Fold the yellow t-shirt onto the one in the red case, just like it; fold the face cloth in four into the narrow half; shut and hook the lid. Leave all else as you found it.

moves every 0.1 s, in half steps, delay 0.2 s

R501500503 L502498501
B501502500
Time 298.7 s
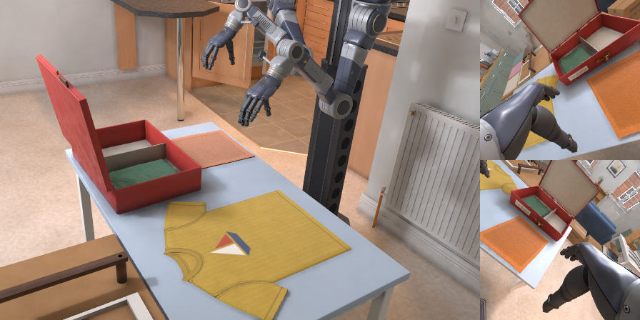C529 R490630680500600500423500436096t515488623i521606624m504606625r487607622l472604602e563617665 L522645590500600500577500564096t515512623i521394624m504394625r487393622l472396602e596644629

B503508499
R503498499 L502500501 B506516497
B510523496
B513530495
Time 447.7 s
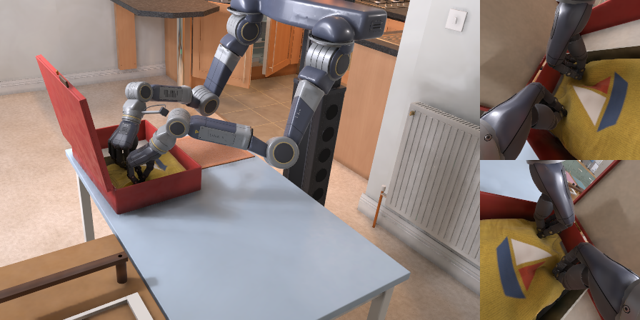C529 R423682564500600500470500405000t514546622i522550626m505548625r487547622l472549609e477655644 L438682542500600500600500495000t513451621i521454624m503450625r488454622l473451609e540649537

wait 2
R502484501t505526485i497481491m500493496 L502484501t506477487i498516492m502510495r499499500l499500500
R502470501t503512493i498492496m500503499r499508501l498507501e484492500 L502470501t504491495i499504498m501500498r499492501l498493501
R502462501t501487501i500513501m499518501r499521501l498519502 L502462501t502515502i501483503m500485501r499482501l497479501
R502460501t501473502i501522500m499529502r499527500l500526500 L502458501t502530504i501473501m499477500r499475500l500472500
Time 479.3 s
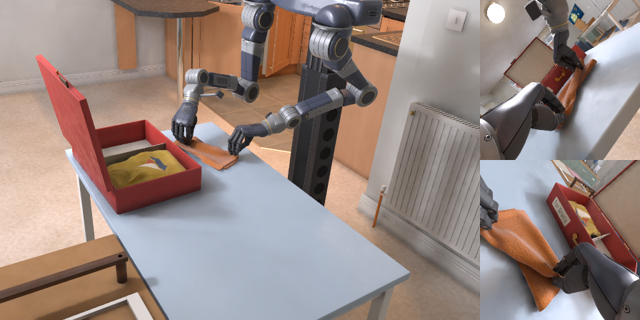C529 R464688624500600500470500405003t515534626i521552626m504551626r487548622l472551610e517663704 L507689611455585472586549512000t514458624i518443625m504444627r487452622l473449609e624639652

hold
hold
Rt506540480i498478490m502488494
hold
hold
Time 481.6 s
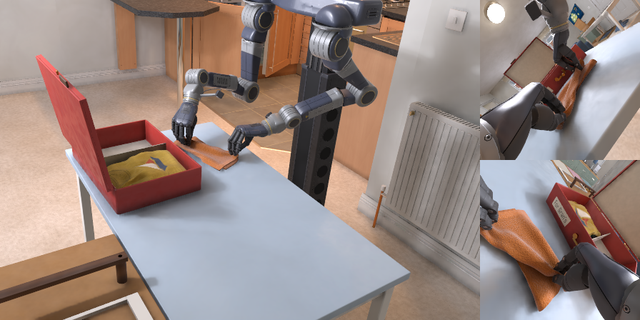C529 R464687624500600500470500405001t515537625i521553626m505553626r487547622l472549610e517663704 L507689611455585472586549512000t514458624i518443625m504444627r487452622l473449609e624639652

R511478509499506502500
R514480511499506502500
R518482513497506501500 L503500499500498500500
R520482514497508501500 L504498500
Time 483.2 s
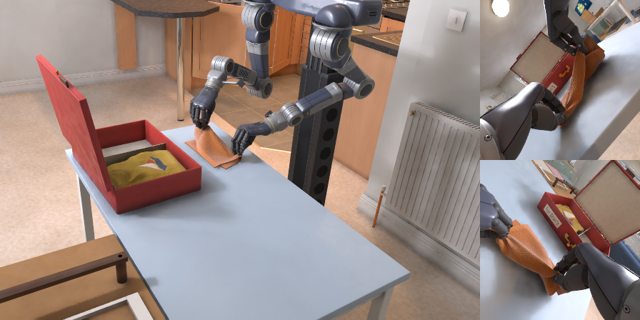C529 R479675635492600495449491415001t514537625i521553626m505554626r487547622l472549610e534663717 L511688610458585467584549521000t514458624i518444625m504444627r487452622l473449609e622634661

R507500504 L503500499500498500500
L503500499
hold
hold
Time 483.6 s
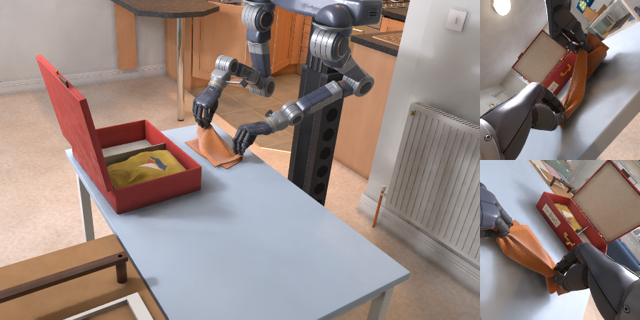C529 R480675636491599495447491416001t514537625i521553626m505554626r487547622l472549610e535662718 L511688610459585467584549522000t514458624i518444625m504444627r487452622l473449609e621633662

hold
R498498499 L499498497
R497496498 L496494495501500498500
R496496495 L492490493
R492496493499498502500 L490486489502502497500
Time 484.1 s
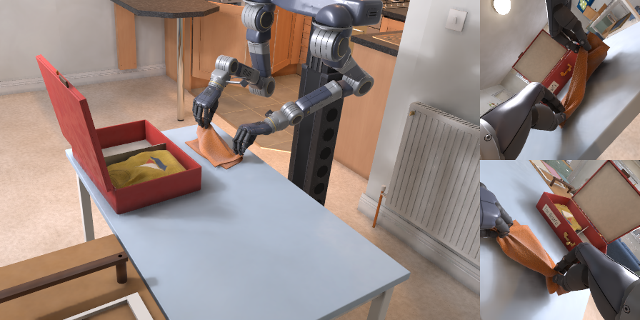C529 R479675635491599494447491416001t514537625i521553626m505554626r487547622l472549610e535662718 L511687609460585467584549523000t514458624i518444625m504444627r487452622l473449609e621633662

R492494490499496502500 L488480486503502495500
R488492488499496502500 L484476484503502495500
R487494487499496502500 L482474480501502494500e480526490
R486496485500496500500 L480472479501504494500e480534479
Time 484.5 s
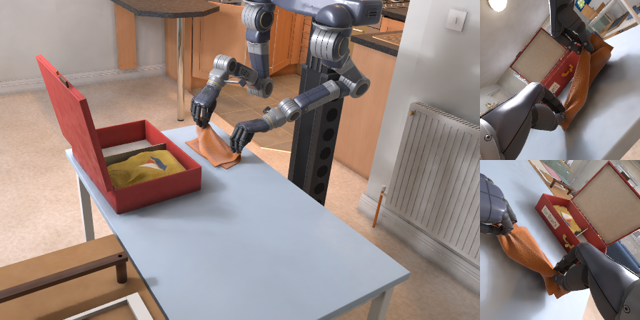C529 R477673633490599494449490414001t514537625i521553626m505554626r487547622l472549610e532663715 L508682606462587469587545522000t514458624i518444625m504444627r487452622l473449609e617636663

R486496485497494501500 L478470478504504493500e473536479
R484496484 L477470477504502493500e465536481
R484500484499496502500 L478470478504502493500e459538478
R484502484499494502500 L478470478504504493500
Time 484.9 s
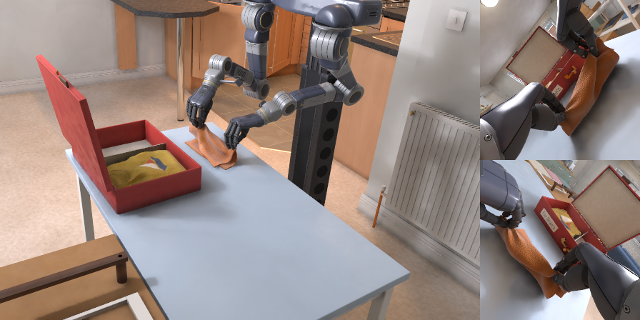C529 R473673629490599492452488413001t514537625i521553626m505554626r487547622l472549610e528664712 L503676601467590472589540521000t514458624i518444625m504444627r487452622l473449609e611644658

R485504486499494502500 L478468478503504495500
R485504486499496502500 L480470479501502494500
R489506487499496502500 L483474481502502492500
R490506489499496502500 L485476482503502495500
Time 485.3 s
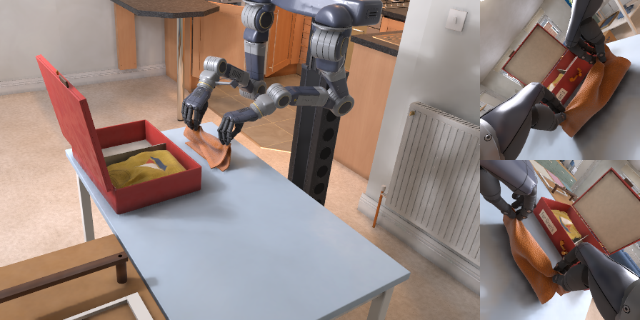C529 R470674626490599491456488411001t514537625i521553626m505554626r487547622l472549610e524664709 L498670596471592475592534520000t514458624i518444625m504445627r487452622l473449609e602653651

R490506489 L486478485502502497500
R493506491497498501500 L490482489502502497500
R497502493 L492488493
R498500499499498502500 L496492495501502498500
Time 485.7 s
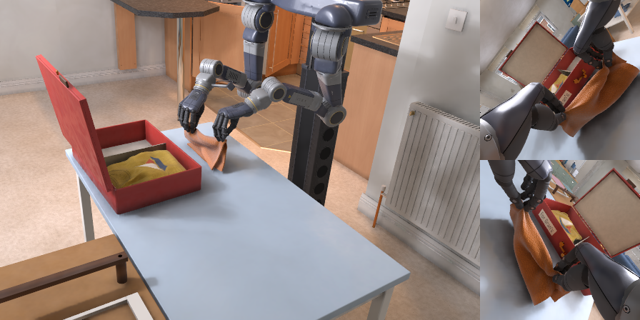C529 R467676623489599490458486410001t514537625i521553626m505554627r487547622l472549610e523664708 L495666593474594477593531519000t514458624i518444625m504445627r487452622l473449609e595659641

R500500500
hold
hold
hold
